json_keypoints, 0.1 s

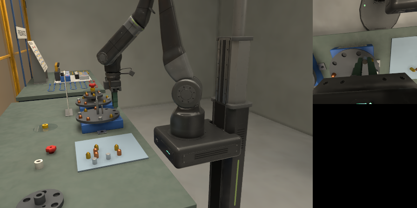R 317 -239 112, 0 1 -100, 0 100 1, 14. Base. Camera 503 847 417, -33 -90 -27, -94 34 -2
{"arm": {"points": [316.8, -239.9, 231.9, 317.0, -256.1, 111.7, 317.0, -221.7, 112.0]}, "base": [0.0, 0.0, 0.000]}

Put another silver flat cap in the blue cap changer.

{"arm": {"points": [311.5, -259.1, 222.4, 311.2, -273.0, 102.4, 311.2, -245.4, 102.4]}}
